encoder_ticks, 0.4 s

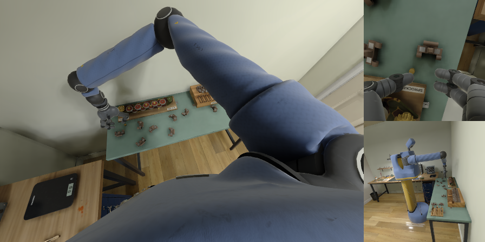R joints 93 -8 -112 86 -68 4 88, 651 274 832, 0 0 -100, -11 99 0, 43, tips 0 -34 160, 15 32 161, -15 32 160. Torso joints 732. Base. Head -16 57. Camera 125 -20 1534, 52 -15 -84, -27 -96 0
3102,1958,777,3030,1272,2091,3050,43,0,-34,160,15,32,161,-15,32,160,732,0,0,2048,1867,2696

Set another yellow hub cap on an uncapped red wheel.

3115,1981,772,3061,1279,2094,3055,24,0,-25,158,15,20,160,-15,20,160,725,0,0,2048,1867,2696
